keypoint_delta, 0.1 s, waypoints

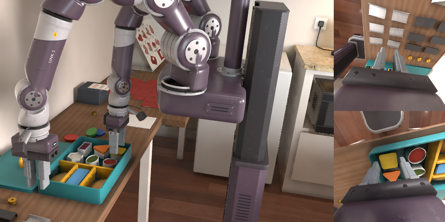R -132 610 1195, -1 100 0, -23 -1 -97, 57. L -279 521 812, 1 100 0, -98 1 21, 24. Base. Camera 669, 2 37 93, 100 -6 0

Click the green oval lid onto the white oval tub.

R487467516493498504514500500 L501500499498500501498501502 B500501500
